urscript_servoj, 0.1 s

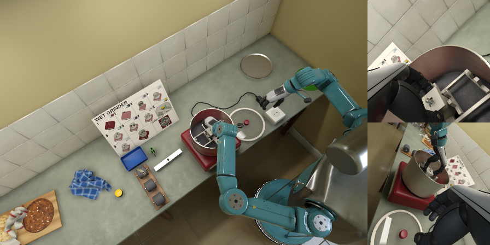R joints 87 39 -43 118 81 -96 24, 471 -131 274, 0 0 -100, 70 71 0, 36, tips 15 22 124, 21 73 126, 4 72 126. L joints 111 32 -91 87 72 -67 45, 637 122 204, 1 0 -100, -97 25 -1, 37, tips 15 -20 124, 22 -72 126, 4 -73 125. Torso joints 232. Base. Camera 377 545 1289, 33 -30 -89, -77 -64 -7
servoj([1.5251, 0.6894, -0.7448, 2.0571, 1.4050, -1.6750, 0.4226]) # right
rq_move(160) # right
set_thumb([0.015, 0.022, 0.124]) # right
set_index([0.021, 0.073, 0.126]) # right
set_middle([0.004, 0.072, 0.126]) # right
servoj([1.9312, 0.5556, -1.5899, 1.5215, 1.2529, -1.1631, 0.7924]) # left
rq_move(156) # left
set_thumb([0.015, -0.020, 0.124]) # left
set_index([0.022, -0.072, 0.126]) # left
set_middle([0.004, -0.073, 0.125]) # left
set_torso([0.232])
set_base([0.000, 0.000, 0.0000])

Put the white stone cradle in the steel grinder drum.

servoj([1.9151, 0.5585, -1.5948, 1.5292, 1.2354, -1.1511, 0.8024]) # left
rq_move(195) # left
set_thumb([0.017, -0.043, 0.119]) # left
set_index([0.021, -0.057, 0.122]) # left
set_middle([0.004, -0.065, 0.123]) # left
